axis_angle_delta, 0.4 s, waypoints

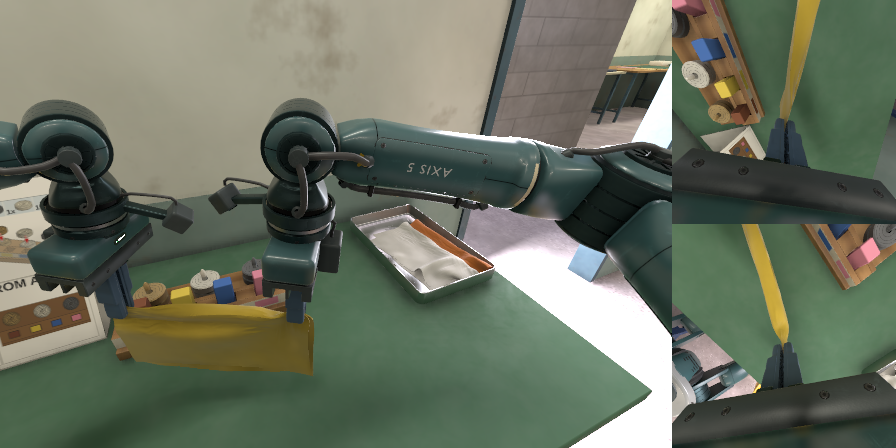R 388 12 187, 2 9 -100, 98 -18 1, 2. L 419 233 185, 2 14 -99, -99 17 1, 3. Base. Head -6 31. Camera 119 -9 472, 85 -9 -52, -10 -99 0

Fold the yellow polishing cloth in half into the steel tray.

right position: 0.0 0.0 0.0; rotation: -0.91 -0.14 -0.40 0.1; gripper: 0.1
left position: 0.0 0.0 0.0; rotation: -0.17 -0.87 -0.46 0.1; gripper: 0.1
base: 0.8 -4.4 -12.2
head: 0.0 0.1
